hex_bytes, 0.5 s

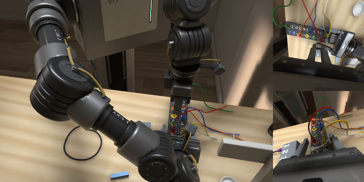R 124 547 408, 17 40 90, 98 0 -18, 71. L 113 452 419, 0 100 0, -19 0 -98, 17. Base. Camera 586, 0 68 73, 100 0 0

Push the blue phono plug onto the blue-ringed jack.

8108018FD7F97CA7FDB27927647B0F800800800D95800800800
